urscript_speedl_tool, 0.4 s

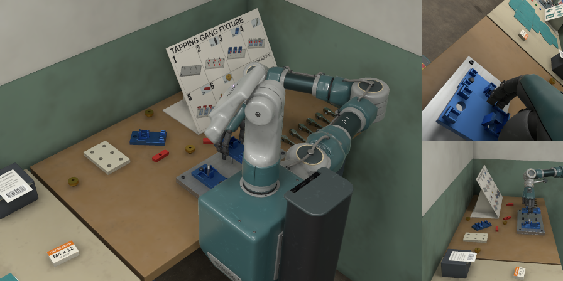R 59 1062 1307, -3 100 0, -71 -2 -70, 53, tips 15 11 125, 23 79 126, 7 79 126, -10 42 56, -22 41 51. Base. Camera 1159, 0 62 78, 100 0 0

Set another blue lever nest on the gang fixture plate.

speedl(in_tool([-0.001, -0.007, 0.009, 0.01, 0.01, 0.04]), a=5)
rq_move(154)
set_thumb([0.001, 0.004, -0.002])
set_index([0.000, 0.000, 0.000])
set_middle([0.000, 0.000, 0.000])
set_ring([0.000, 0.000, 0.000])
set_little([0.000, 0.000, 0.000])
set_base([0.000, 0.000, 0.000])
